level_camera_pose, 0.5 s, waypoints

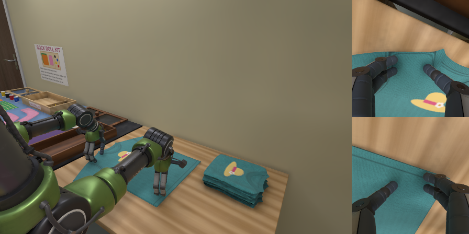R -32 530 614, 0 100 0, -16 0 -99, 46, tips 0 -32 146, 12 31 146, -12 31 146. L -343 536 815, 0 100 -1, 29 1 96, 46, tips 0 32 145, 12 -31 147, -12 -31 147. Base. Camera 557, 1 38 93, 100 -3 0
R492633404500600500484500401046t500500500i500500500m500500500 L414634454500600499529501596046t500500500i500500500m500500500 B500500500

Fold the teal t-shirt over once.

R492634404501600500484500401046i500501500m500501500 L414636454500600499529501596047
